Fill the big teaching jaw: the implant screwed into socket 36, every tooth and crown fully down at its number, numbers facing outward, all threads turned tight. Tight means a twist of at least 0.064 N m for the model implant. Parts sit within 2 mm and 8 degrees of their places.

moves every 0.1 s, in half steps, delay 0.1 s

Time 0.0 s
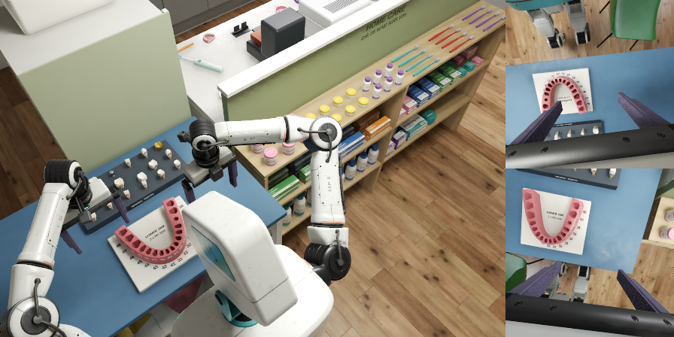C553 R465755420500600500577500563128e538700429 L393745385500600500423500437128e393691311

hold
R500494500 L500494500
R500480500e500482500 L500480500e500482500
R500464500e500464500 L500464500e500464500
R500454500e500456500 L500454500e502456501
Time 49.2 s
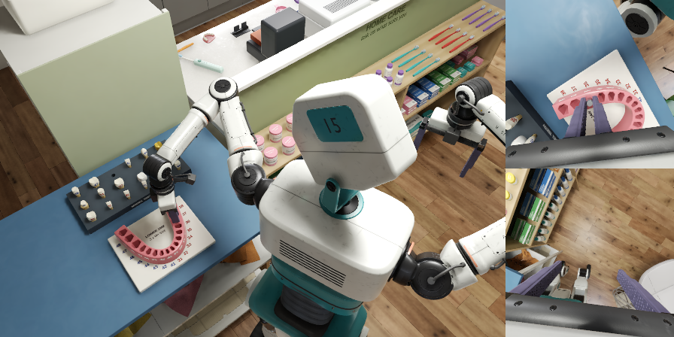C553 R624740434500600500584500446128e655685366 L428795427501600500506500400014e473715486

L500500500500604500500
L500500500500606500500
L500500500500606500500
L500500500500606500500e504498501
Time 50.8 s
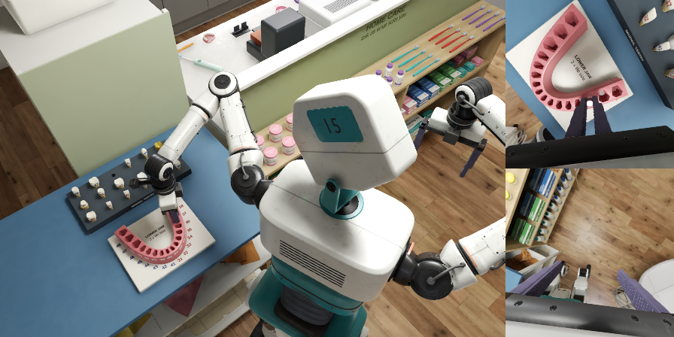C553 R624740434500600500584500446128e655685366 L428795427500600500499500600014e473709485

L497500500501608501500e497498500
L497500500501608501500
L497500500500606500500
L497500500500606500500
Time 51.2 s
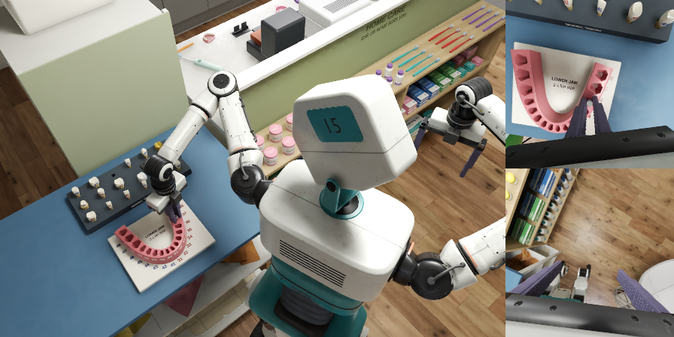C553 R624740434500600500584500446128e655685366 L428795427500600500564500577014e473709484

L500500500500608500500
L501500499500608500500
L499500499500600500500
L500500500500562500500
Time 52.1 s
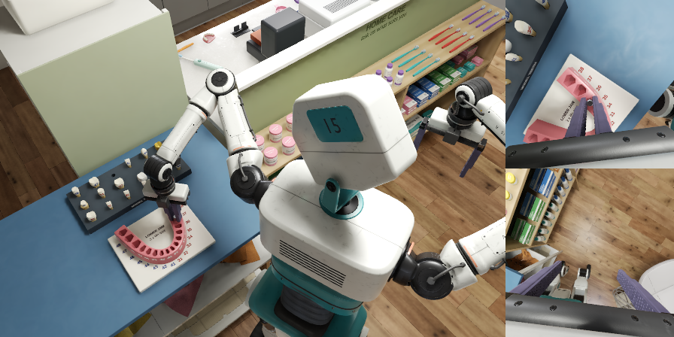C553 R624740434500600500584500446128e655685366 L428795427500600501598500481014e472706483

L500500500500500500510
hold
hold
hold
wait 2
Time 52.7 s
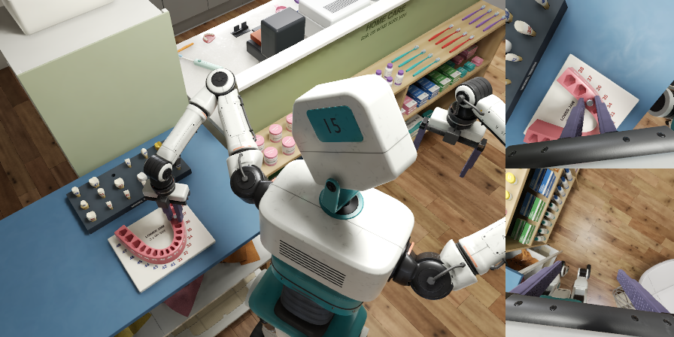C553 R624740434500600500584500446128e655685366 L428795427500600501598500481024e472706483

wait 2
L500488500
L499472501
L496456502500498500500
L493448502500494500507
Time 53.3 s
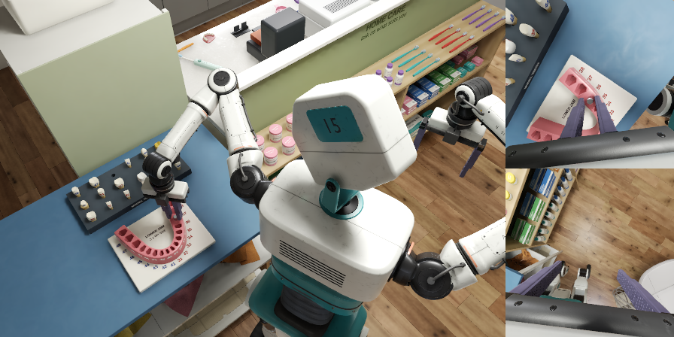C553 R624740434500600500584500446128e655685366 L428790427500600501598500481024e474705484

L483462504500482500500
L472480507500468500500
L457492513500454500500
L446498516500442500500
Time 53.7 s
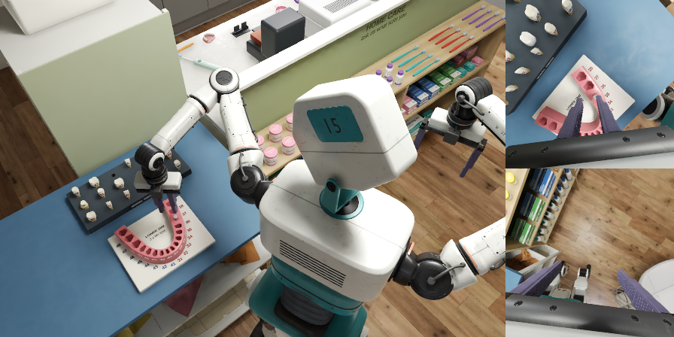C553 R624740434500600500584500446128e655685366 L422784429500600500600500504031e472706483

L439502518500434500500e464524495
L436502518500430500500
L435500520501428501500
L433500518501428501500
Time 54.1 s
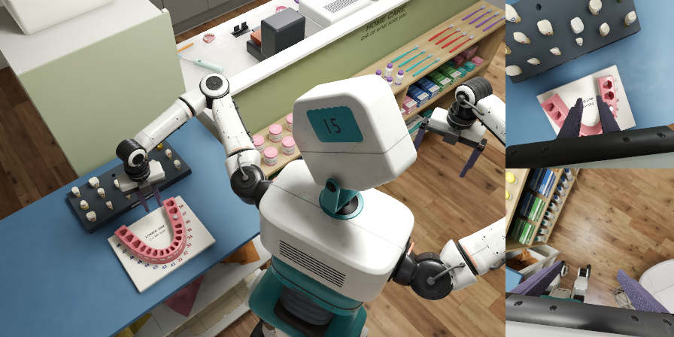C553 R624740434500600500584500446128e655685366 L410784433501600500588500547031e466709483

L433500518501430501500
L435500520499430501500
L436500518499428501500
L436500518501428501500
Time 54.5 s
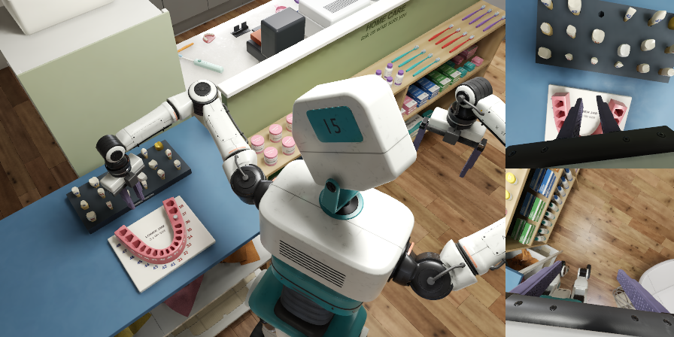C553 R624740434500600500584500446128e655685366 L394784437501600499546500589031e456713479

L433500518501428501500
L433500518500428503500
L436500518500430503500
L439502518501432501500
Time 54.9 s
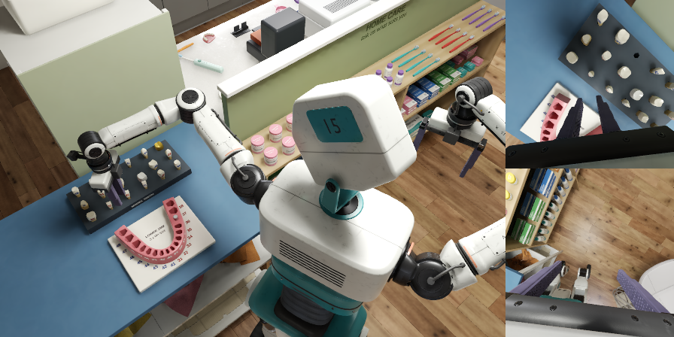C553 R624740434500600500584500446128e655685366 L379784441500600500494500600031e447716474

L446512516501440501500
L456520514501452501500
L469520510500466503500
L481516507499480501500
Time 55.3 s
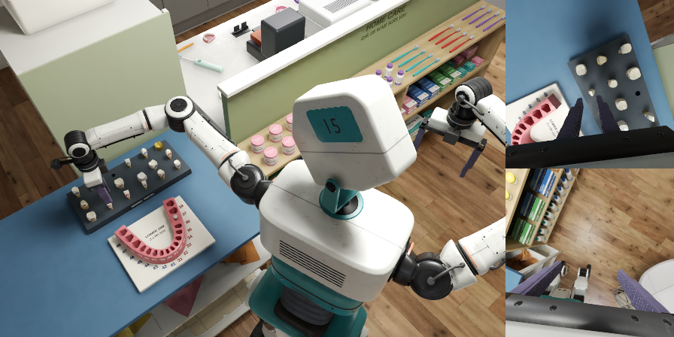C553 R624740434500600500584500446128e655685366 L370787444501600500461500592031e441719470

L490508502500490500500
hold
hold
hold
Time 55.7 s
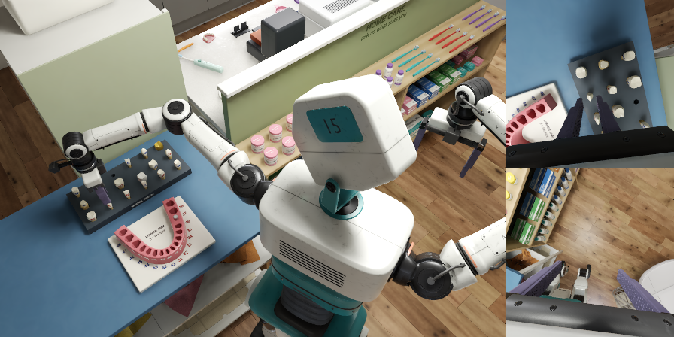C553 R624740434500600500584500446128e655685366 L368789444501600500455500589031e439720468

L501514501500500503500
L501530501
L501540501
L500542500
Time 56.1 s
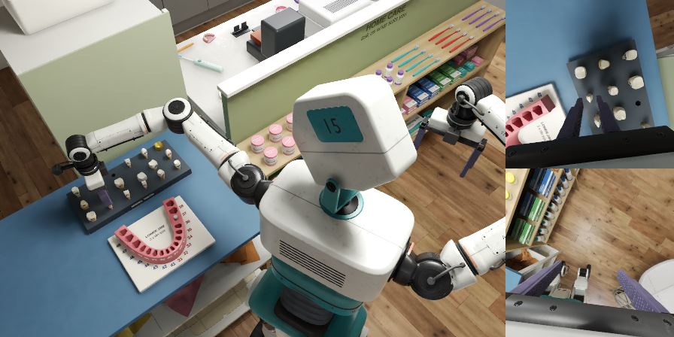C553 R624740434500600500584500446128e655685366 L369794444499600500455500589031e440720469

L500534500500498500500
L500524500
L500514500
L500508500500500500469
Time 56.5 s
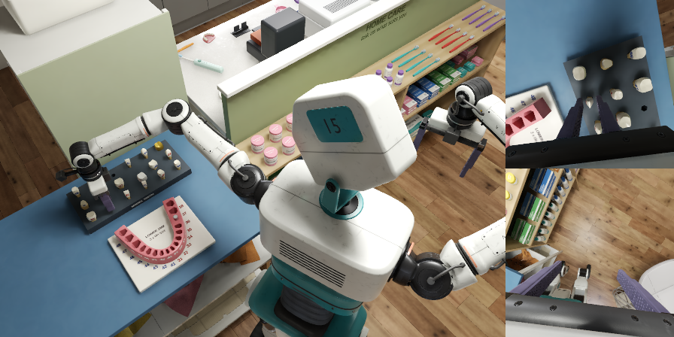C553 R624740434500600500584500446128e655685366 L369800444500600500454500589031e439720468

L500504500
hold
hold
hold
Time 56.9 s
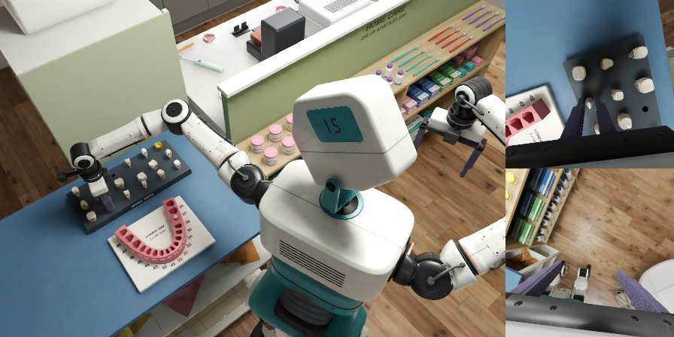C553 R624740434500600500584500446128e655685366 L369800444500600500454500589016e439720468

hold
L500498500
L500486500
L500472500
L500448500
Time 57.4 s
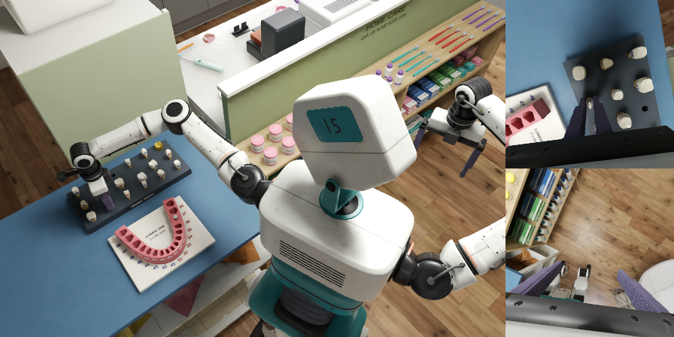C553 R624740434500600500584500446128e655685366 L369799444500600500454500589016e439720468

L501426499
L508418494
L519422488500498500500
L537442474500494500500
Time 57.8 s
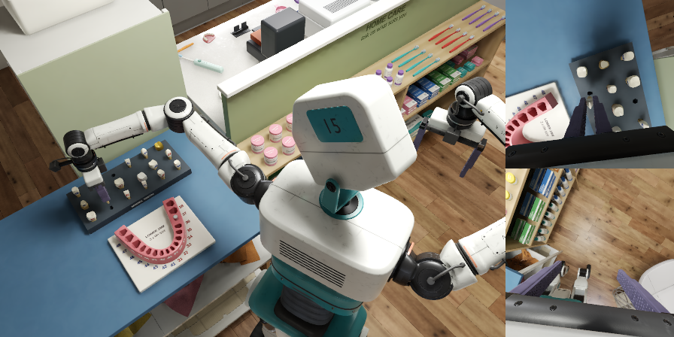C553 R624740434500600500584500446128e655685366 L370783443499600500454500589016e442718470

L554464460500490500500e519498517
L573484445500488497500
L588496437500486497500
L596502430499484499500
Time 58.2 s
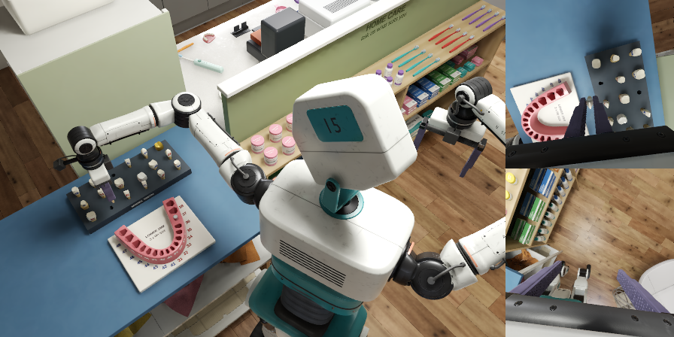C553 R624740434500600500584500446128e655685366 L383776434499600501447499585016e448717475

L598502429497484497500
L599504427498484496500
L598508426500484497500
L598516426499486499500
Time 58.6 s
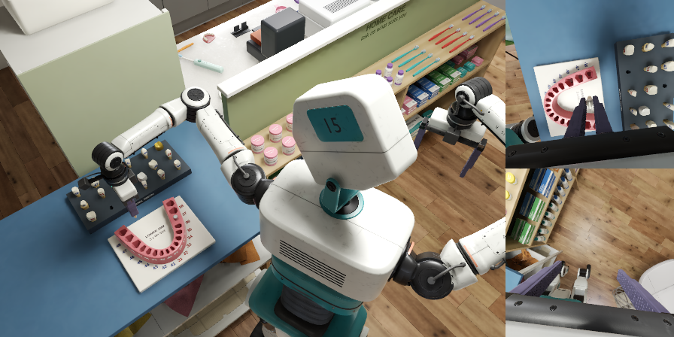C553 R624740434500600500584500446128e655685366 L404776419498600501437498578016e452716477

L595524429497486497500
L583532440498486496500
L568534451498488496500
L547528465
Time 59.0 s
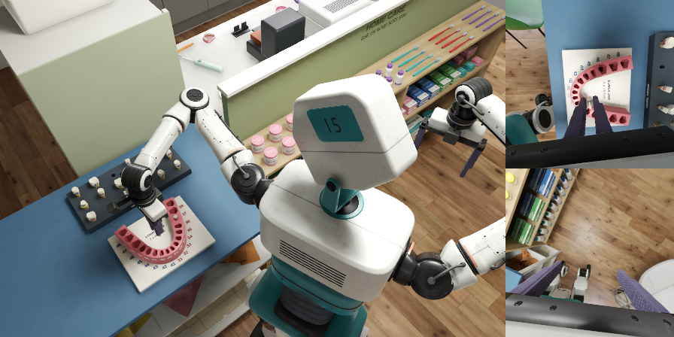C553 R624740434500600500584500446128e655685366 L423781405499600501429499571016e449717475

L528516477499496499500
L515508489
hold
hold
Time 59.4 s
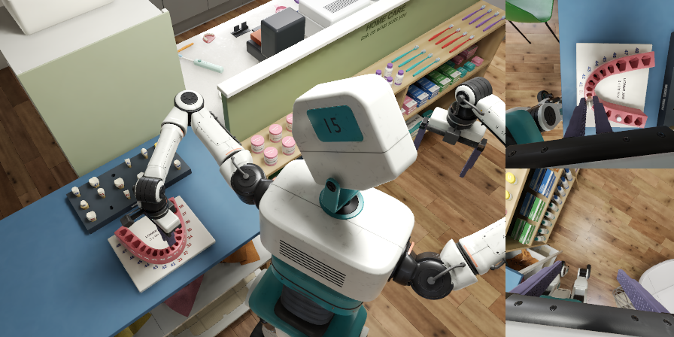C553 R624740434500600500584500446128e655685366 L428785401499600500428499569016e447717474

hold
L497510500500498500500
L497522500
L499532499
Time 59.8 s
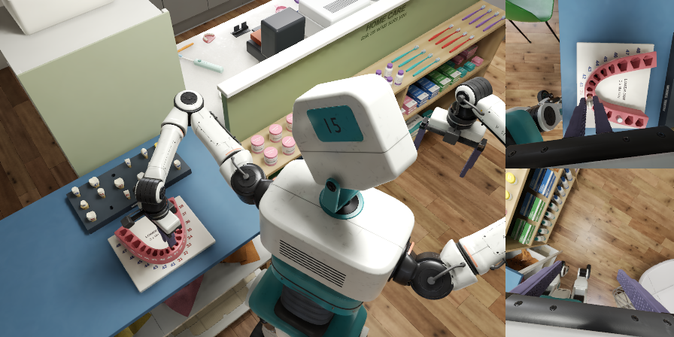C553 R624740434500600500584500446128e655685366 L428787401500600500427500568016e447717474

L500534500e497506497
L500528500500500500500
L500520500
L500514500
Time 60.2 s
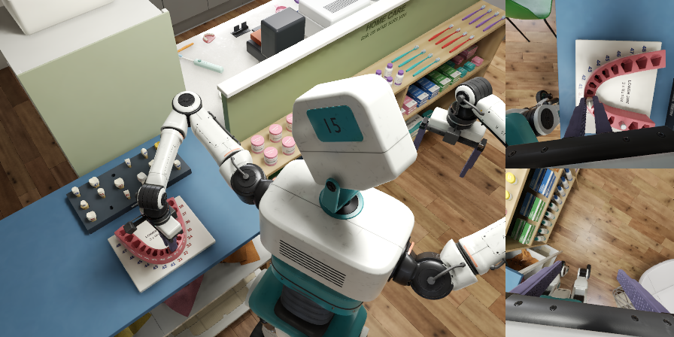C553 R624740434500600500584500446128e655685366 L428793401500600500427500568016e446718474

L500512500
L500508500
L500506500
hold
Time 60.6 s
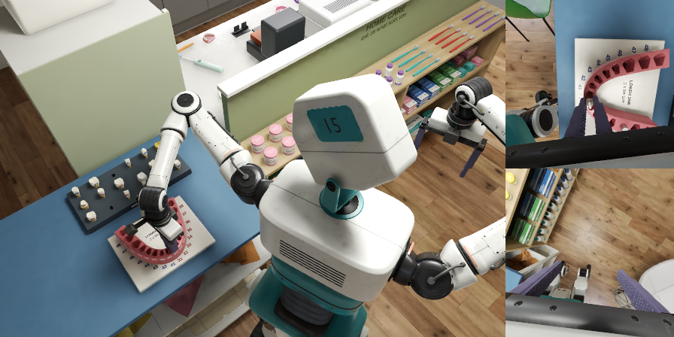C553 R624740434500600500584500446128e655685366 L428795401500600500427500568016e446717473

hold
L500500500
hold
hold
hold
L500500500500500500510
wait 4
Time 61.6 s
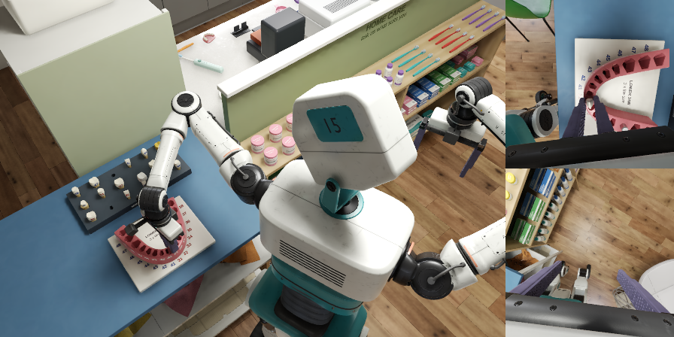C553 R624740434500600500584500446128e655685366 L428795401500600500427500568026e446717473

hold
hold
L500492500
L499478499
L499462499
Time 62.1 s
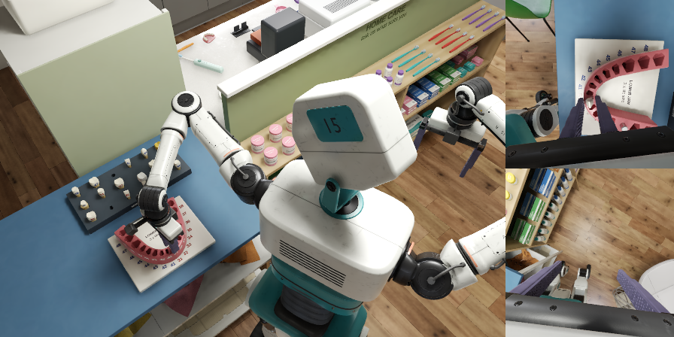C553 R624740434500600500584500446128e655685366 L428794401500600500427500568026e446717473

L500450500
L497458503
L495476506500502500506
L483492519500504500500
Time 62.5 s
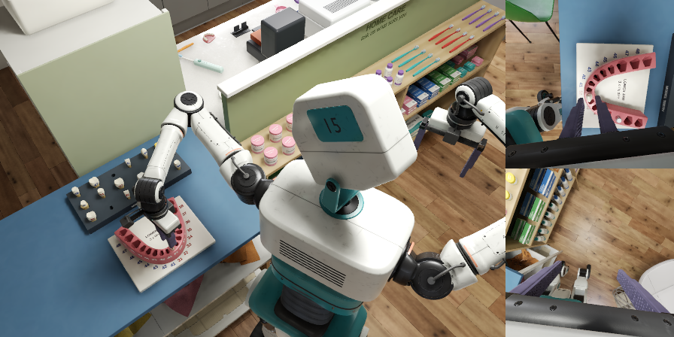C553 R624740434500600500584500446128e655685366 L427784401499600500427500569026e447718474

L470498537501508499500
L451500558501512499500
L437500575500516500500
L427500585500518500500
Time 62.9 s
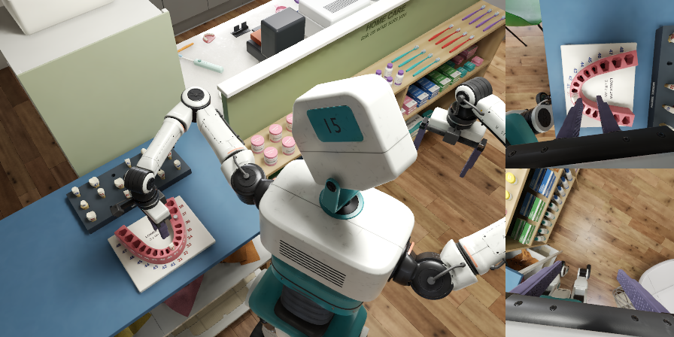C553 R624740434500600500584500446128e655685366 L419784411500600500432500573032e452717477

L423500590500520500500
L421500593501520501500
L422502594501520501500
L422502594501520501500
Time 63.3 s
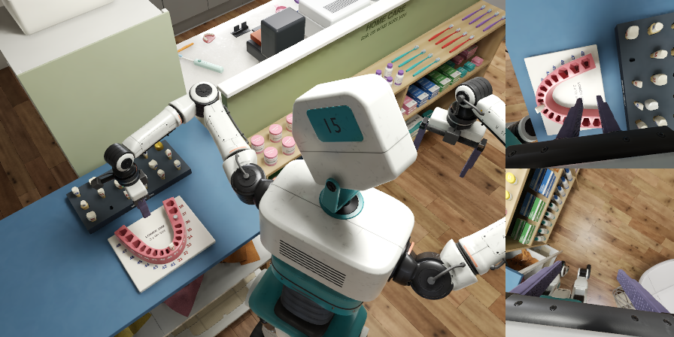C553 R624740434500600500584500446128e655685366 L400784433501600499445501584032e458715480

L422502591501520501500e490508496
L431508581501516501500
L442518566501514501500
L458520548503510503500
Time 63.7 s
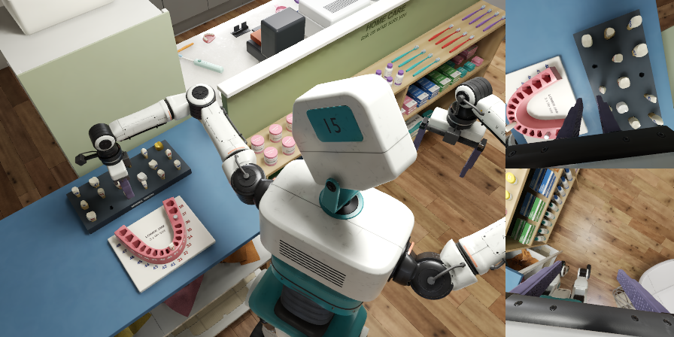C553 R624740434500600500584500446128e655685366 L386786451501600499457501590032e455716479

L473518530503506503500
L487512512
L495504503
hold
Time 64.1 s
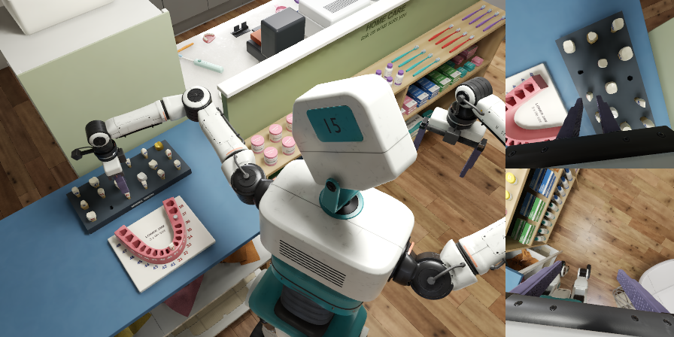C553 R624740434500600500584500446128e655685366 L382789455500600500459500591032e453717478

hold
L501514499500504500500
L501528499499506501500
L500538497499504501500
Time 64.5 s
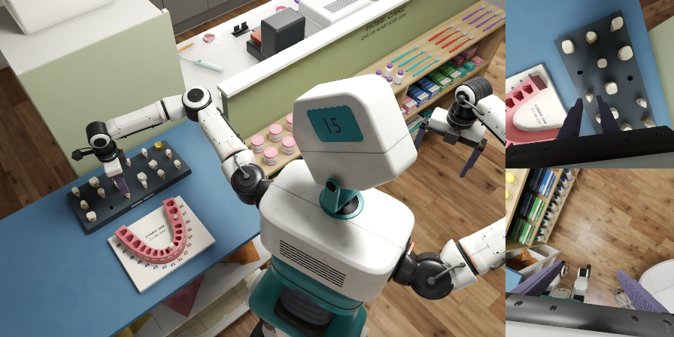C553 R624740434500600500584500446128e655685366 L382791455500600500461500592032e453717478

L500540500
L500534500
L500522500
L501514499
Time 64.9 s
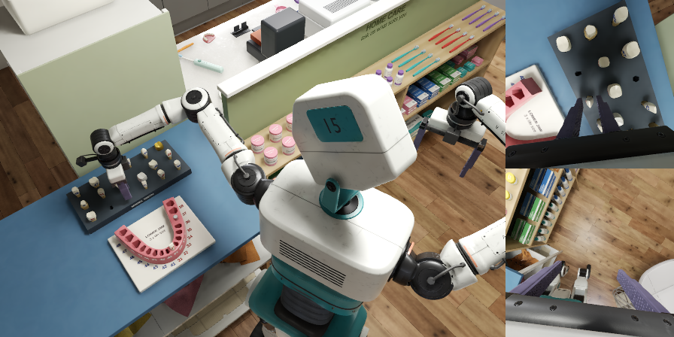C553 R624740434500600500584500446128e655685366 L382798455500600500462500592032e453718478

L500508497500500500468
hold
hold
hold
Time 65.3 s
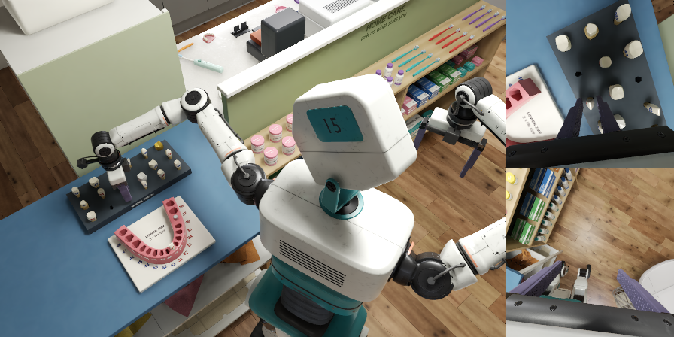C553 R624740434500600500584500446128e655685366 L382800454500600500462500592026e452719478

hold
hold
L501498501
L501488501
L500474500
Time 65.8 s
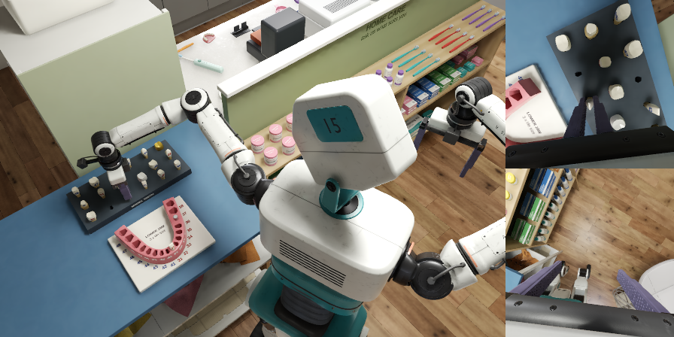C553 R624740434500600500584500446128e655685366 L382799454500600500462500592017e453718478

L500450500
L501430499
L505420494500498500500
L513422488501494499500
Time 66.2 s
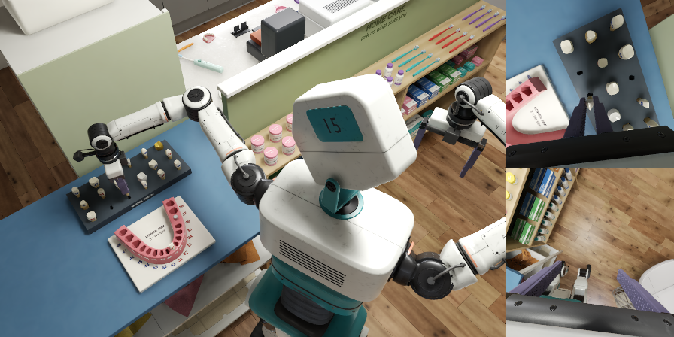C553 R624740434500600500584500446128e655685366 L382789454499600500462500592017e454717478

L527440473501488499500
L541460456500482500500e515498508
L557480438499474499500e523502513
L571494426499468499500e520502510
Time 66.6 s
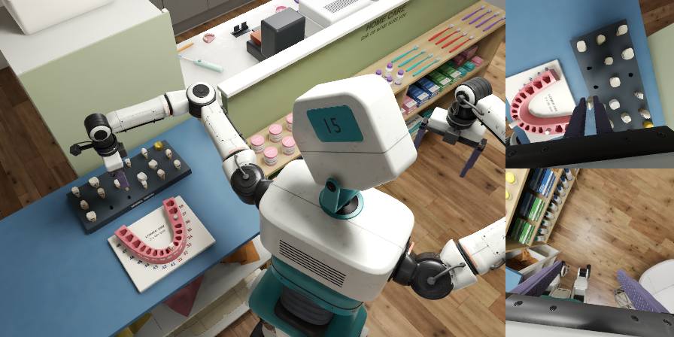C553 R624740434500600500584500446128e655685366 L388776449499600500454499589017e457714479

L577500419500466497500e516504509
L580502416499464499500
L581502414499464499500
L581502414499464499500
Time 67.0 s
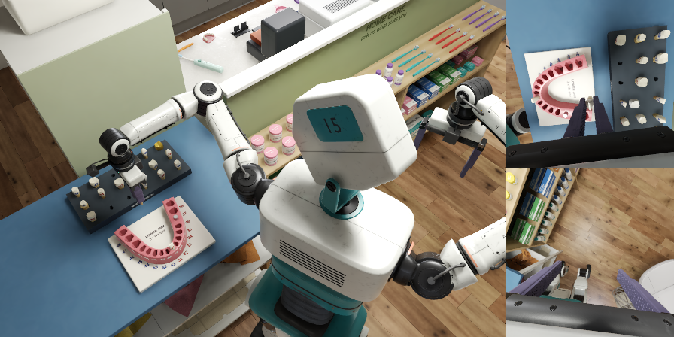C553 R624740434500600500584500446128e655685366 L406775430499600501431499572017e461715481

L581500414498464496500
L577502419498466496500
L568508429499470499500
L555512441499476499500
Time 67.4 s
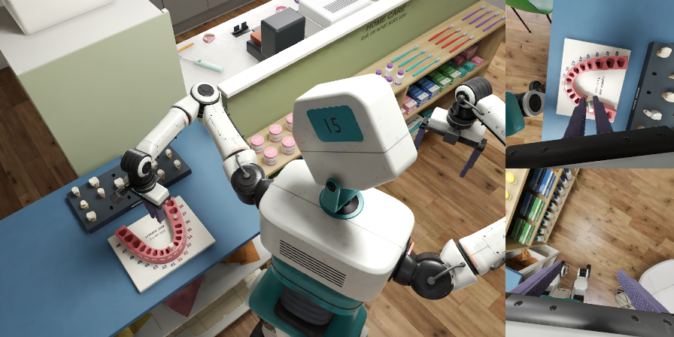C553 R624740434500600500584500446128e655685366 L423775412499600501415499552017e455716479

L539514459497482497500
L523512475497490497500
L511506488499496499500
hold
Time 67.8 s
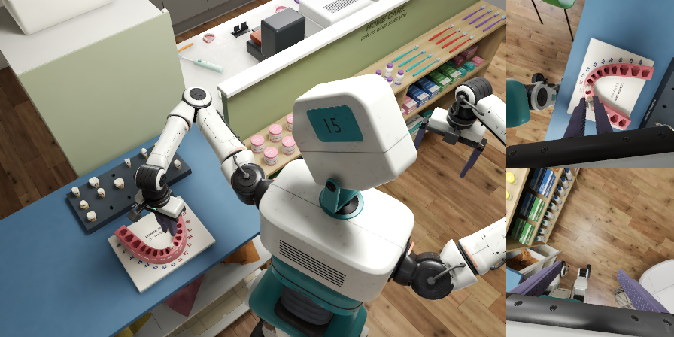C553 R624740434500600500584500446128e655685366 L430778405500600500409500542017e451717477

hold
hold
L499508499
L497520500500498500500
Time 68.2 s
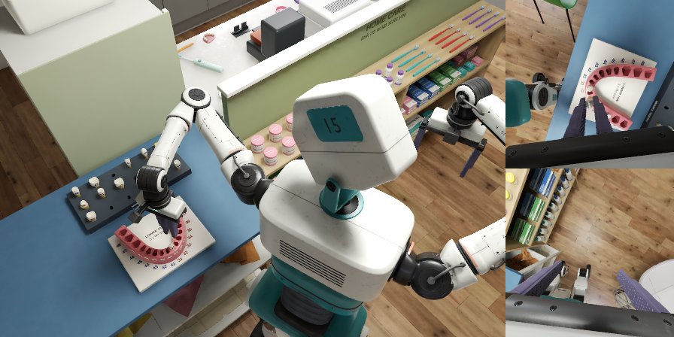C553 R624740434500600500584500446128e655685366 L430778404500600500409500542017e451717477

L499528501
L500534500
L500542500
L500546500
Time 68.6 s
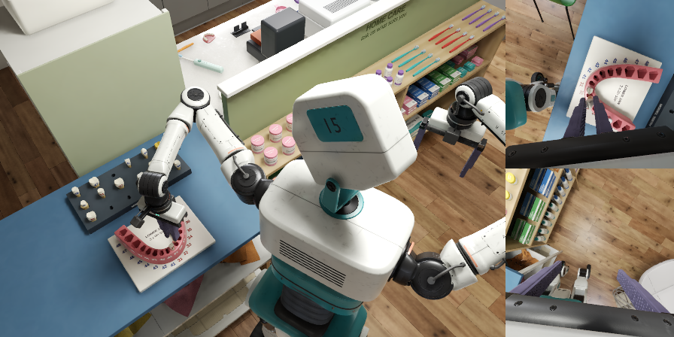C553 R624740434500600500584500446128e655685366 L430785404500600500409500541017e451716477

L500540500
L500530500
L500520500
L500516500
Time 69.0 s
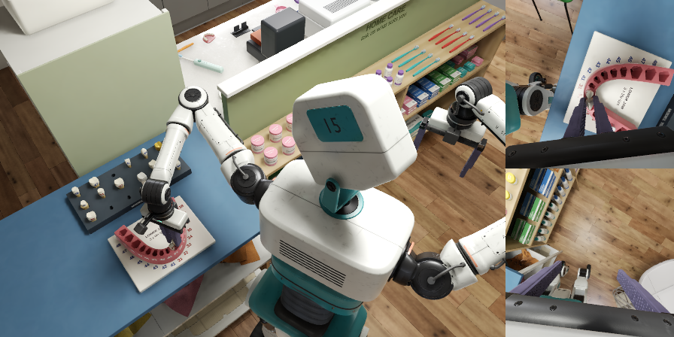C553 R624740434500600500584500446128e655685366 L430793404500600500409500541017e451715476

L500512500
L500508500
hold
hold
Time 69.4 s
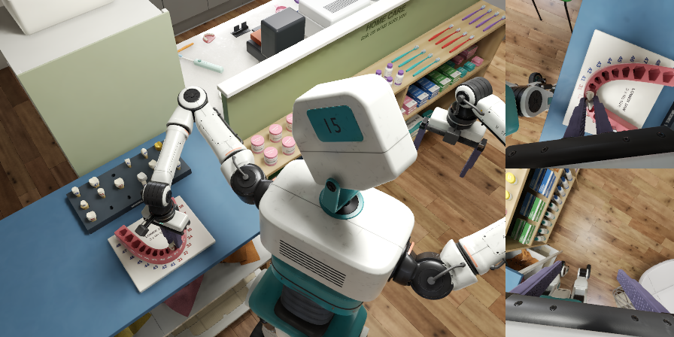C553 R624740434500600500584500446128e655685366 L430795404500600499409500541017e451715476

hold
L499502501501500501510
hold
hold
hold
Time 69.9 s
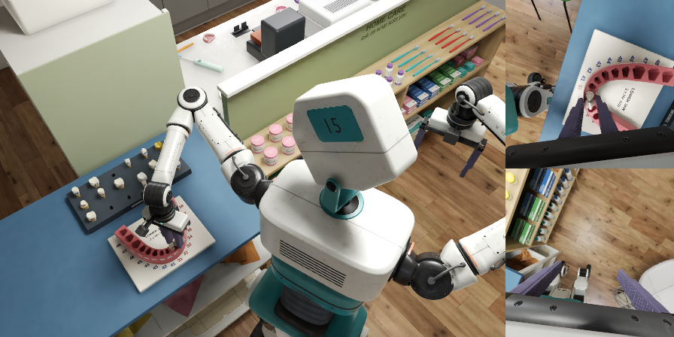C553 R624740434500600500584500446128e655685366 L430795405500600500409500541027e450715476

L501498499
L501488499
L500474500
L499458501
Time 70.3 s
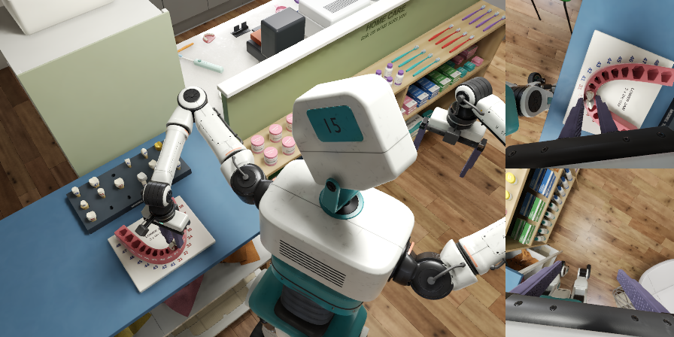C553 R624740434500600500584500446128e655685366 L430793404499600500409499541027e450715476

L500450500
L500462503
L498480511500502497509e509506505
L495492530500506497500e528504517
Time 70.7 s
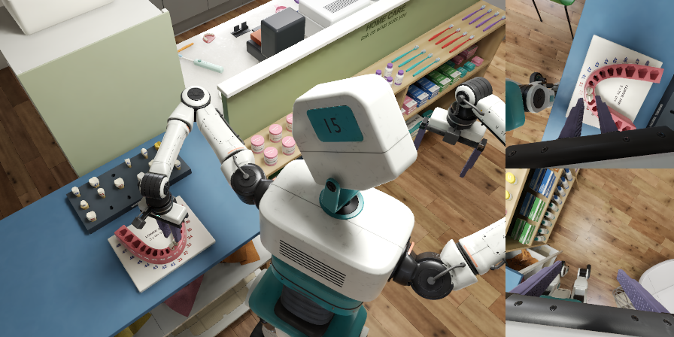C553 R624740434500600500584500446128e655685366 L430785405499600500409500541027e452716477

L489498552500508500500
L486500576500512500500
L482500596500516500500
L480500610501518501500
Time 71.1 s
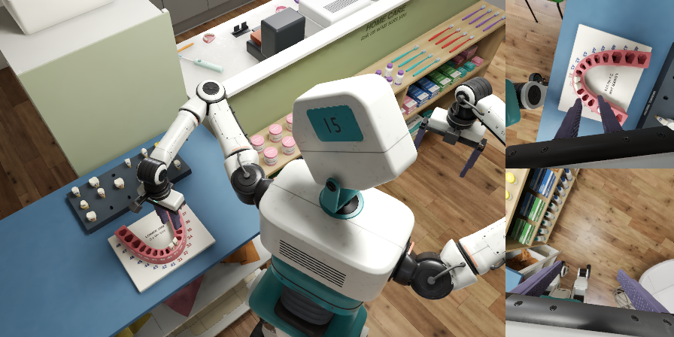C553 R624740434500600500584500446128e655685366 L428784418500600500412501548036e463715482

L479500615501520501500
L479500617501520501500
L477500619503520500500
L479500617501520499500
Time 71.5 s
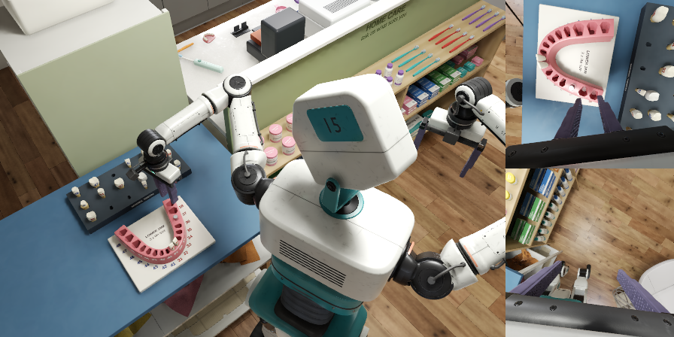C553 R624740434500600500584500446128e655685366 L422784447500600500421500562036e485715488

L479500617500520500500
L479500617501518501500
L479500617503518500500
L477500616503520500500
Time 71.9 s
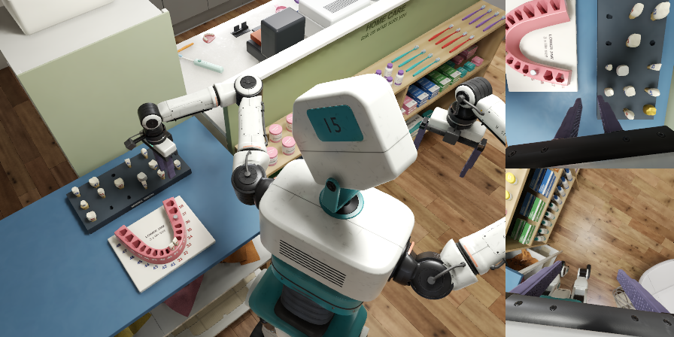C553 R624740434500600500584500446128e655685366 L418784472500600499431501572036e491716488

L477502613503520500500
L480512598501516501500
L484520579501512501500
L486520555504510501500
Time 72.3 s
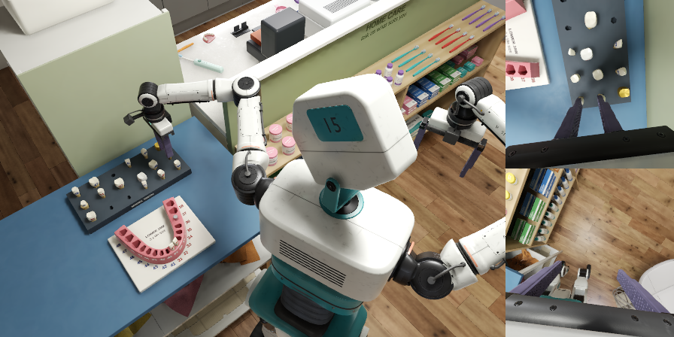C553 R624740434500600500584500446128e655685366 L415786492500600498440502580036e490717488

L491514532
L495508512501502501500
hold
hold
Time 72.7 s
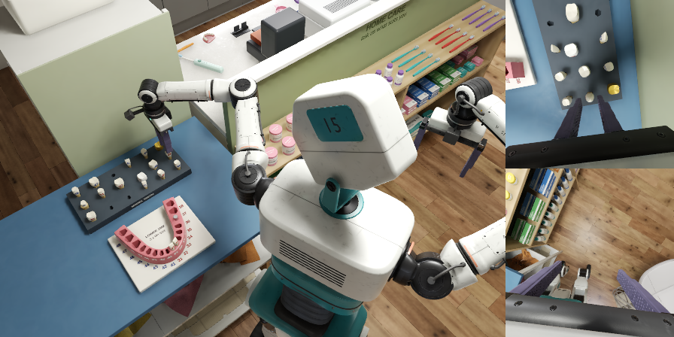C553 R624740434500600500584500446128e655685366 L413789498500600499443500582036e488718489

hold
L500512500503496500500
L500524500503492500500
L500532500
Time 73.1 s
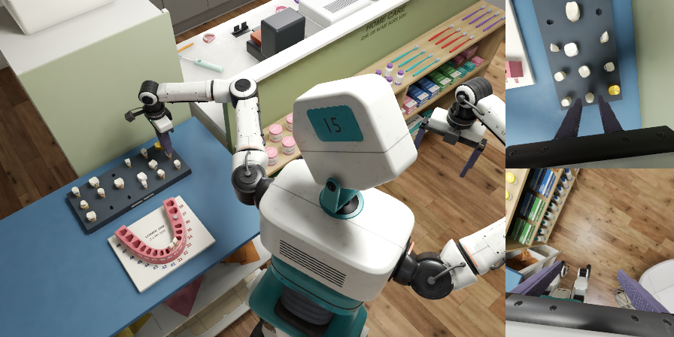C553 R624740434500600500584500446128e655685366 L413791498500600501441499581036e488719489

L500536500
L500530500e499520501
L500518500
L500510500
